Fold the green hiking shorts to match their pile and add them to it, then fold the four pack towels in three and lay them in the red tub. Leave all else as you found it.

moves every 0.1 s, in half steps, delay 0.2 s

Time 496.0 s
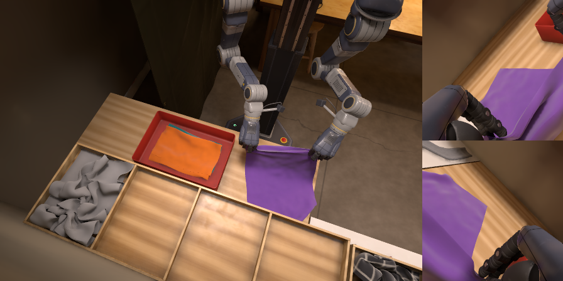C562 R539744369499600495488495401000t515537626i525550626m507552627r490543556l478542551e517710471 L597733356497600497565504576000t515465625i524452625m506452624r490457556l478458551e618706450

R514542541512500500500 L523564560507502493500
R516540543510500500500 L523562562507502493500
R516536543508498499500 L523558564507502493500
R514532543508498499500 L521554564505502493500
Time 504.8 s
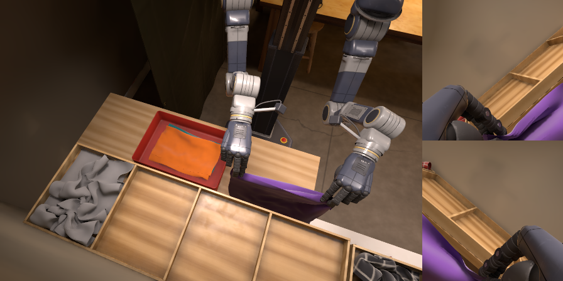C562 R517671315491586450485449415000t515537626i525550626m507552628r490543556l478542551e523697416 L574668293470585456548553570000t515464625i524451625m506452624r490457556l478458551e614698380

hold
hold
hold
hold
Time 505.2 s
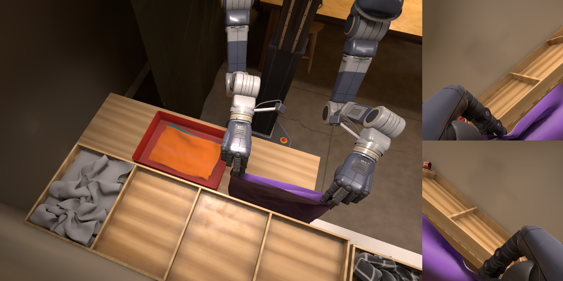C562 R517671315491586450485449415000t515537626i525550626m507552628r490543556l478542551e523697416 L574668293470585456548553570000t515464625i524451625m506452624r490457556l478458551e614698380

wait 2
R497508495 L496508497502500498500
R492518489502500500500 L493520491
R491532491 L493534491505500497500
R494544499504500499500 L496544499505500497500
R503548517504500499500 L503548519505500497500
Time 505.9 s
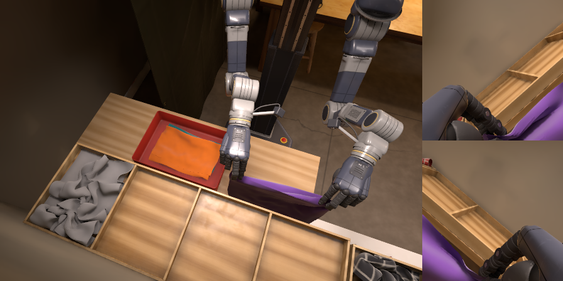C562 R516675312491586451485450415000t515537626i525550626m507552628r490543556l478542551e523698416 L573672292472586458548551571000t515464625i524451625m506452624r490457556l478458551e613698381

R511546534504500499500 L511546536505500497500
R515542545504500499500 L515542545505502497500
R517540547506500499500 L517540549505502497500
R517536547506498499500 L519538549505500495500
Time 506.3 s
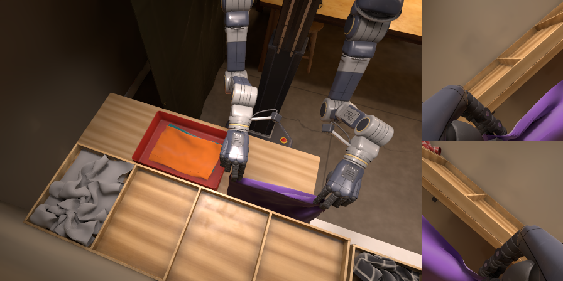C562 R518686318492588454484453413000t515537626i525550626m507552628r490543556l478542551e523703425 L575683298474588462550547573000t515465625i524451625m506452624r490457556l478458551e615703389

R517534549506498499500 L519536549505500495500
R517534549508500499500 L517536549507502495500
R517536549508500499500 L516536551507502495500
R517538549508500499500 L517538549507502495500
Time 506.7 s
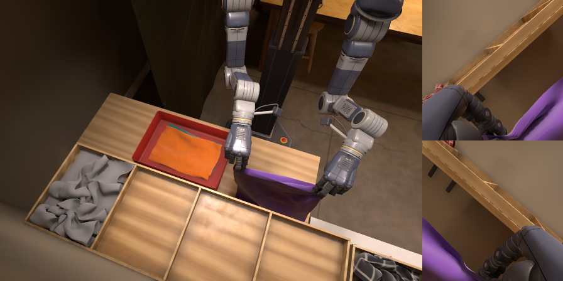C562 R522694329493591459485458411000t515537626i525550626m507552628r490543556l478542551e523707435 L579692309476591465552542574000t515465625i524451625m506452624r490457556l478458551e617708401

R517538547510498498500 L517540547509502495500
R515538545510498498500 L517540547509502493500
R515540545510500500500 L517540547509502493500
R515540545510500500500 L517542547507502493500
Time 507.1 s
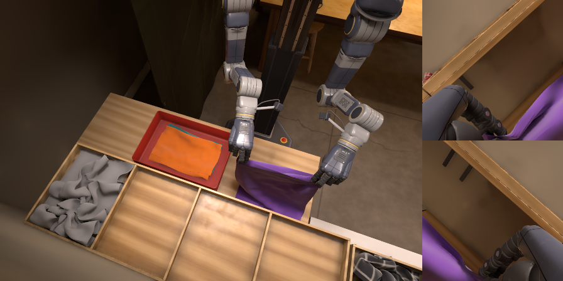C562 R526703339494593465485464408000t515537626i525550626m507552628r490543556l478542551e522710444 L583701319480594471555535576000t515465625i524452625m506452624r490457556l478458551e618710412

R515540545510498498500 L515542545507502493500
R515540545510498498500 L515542545509502493500
R516542543510498500500 L517542545509502493500
R516542543510498500500 L517542545507502493500
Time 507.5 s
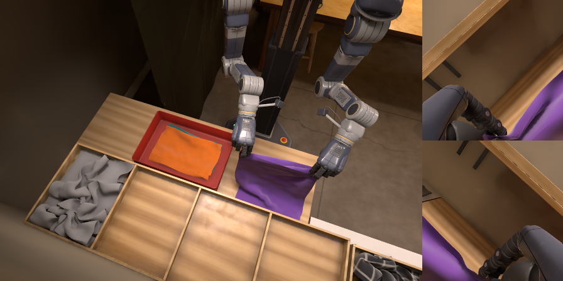C562 R529712349496596472485472405000t515537626i525550626m507552628r490543556l478542551e521711454 L587711330484596477557528577000t516465625i524452625m506452624r490457556l478458551e619711423

R514542543510500498500 L515544545507502493500
R514542543510500498500 L516546543509500495500
R514544543510498500500 L516544543509500495500
R514544541510498500500 L514546543509502493500
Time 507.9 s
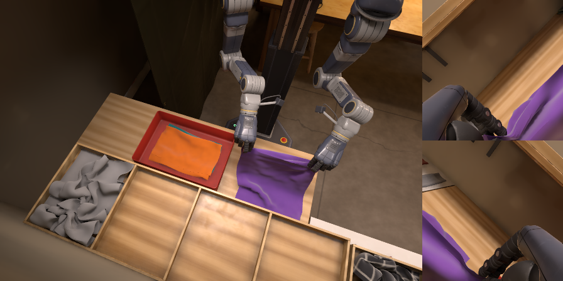C562 R533722359497598480486480403000t515537626i525550626m507552628r490543556l478542551e519711463 L590721339488598483559521578000t516465625i524452625m506452624r490457556l478458551e619710435

R514546539510500500500 L514548541507502491500
R512548538512500498500 L514548539507502493500
R513548536512498498500 L514550539509502493500
R513550536510498500500 L515550537509502493500
